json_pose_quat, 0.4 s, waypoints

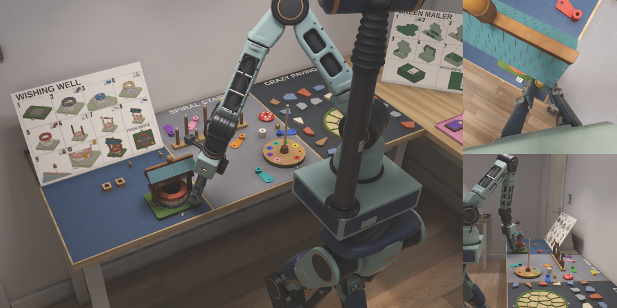R 283 378 847, 23 21 -95, 68 -73 0, 27. Base. Camera -831 871 1957, 69 -38 -62, -48 -88 0
{"arm": {"position": [0.283, 0.378, 0.847], "rotation": [0.057, -0.919, -0.361, -0.146], "gripper": 0.027}, "base": [0.000, 0.000, 0.000]}

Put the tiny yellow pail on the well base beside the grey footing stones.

{"arm": {"position": [0.250, 0.354, 0.896]}}
